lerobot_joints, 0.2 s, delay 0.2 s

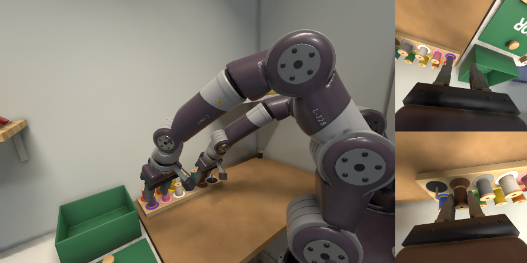R joints -42 28 27 69 -38 33 65, 535 132 863, 56 4 -83, -8 100 0, 31. L joints 33 -9 27 106 20 31 -38, 413 374 942, 46 9 -88, -18 98 1, 41. Torso joints 544. Base. Camera -58 519 1246, 81 -52 -25, -55 -83 -7
{"right_j1.pos": -41.7, "right_j2.pos": 27.5, "right_j3.pos": 27.1, "right_j4.pos": 69.5, "right_j5.pos": -38.3, "right_j6.pos": 33.4, "right_j7.pos": 65.3, "right_grip.pos": 33, "left_j1.pos": 33.3, "left_j2.pos": -9.3, "left_j3.pos": 27.1, "left_j4.pos": 106.3, "left_j5.pos": 19.8, "left_j6.pos": 31.3, "left_j7.pos": -37.6, "left_grip.pos": 44, "t1.pos": 543.6, "forward.pos": 0.0, "left.pos": 0.0, "turn_left.pos": 0.0}

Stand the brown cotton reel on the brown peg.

{"right_j1.pos": -41.7, "right_j2.pos": 28.2, "right_j3.pos": 28.2, "right_j4.pos": 69.2, "right_j5.pos": -40.0, "right_j6.pos": 32.2, "right_j7.pos": 67.2, "right_grip.pos": 31, "left_j1.pos": 33.3, "left_j2.pos": -9.3, "left_j3.pos": 27.1, "left_j4.pos": 106.3, "left_j5.pos": 19.7, "left_j6.pos": 31.3, "left_j7.pos": -37.5, "left_grip.pos": 44, "t1.pos": 543.6, "forward.pos": 0.0, "left.pos": 0.0, "turn_left.pos": 0.0}
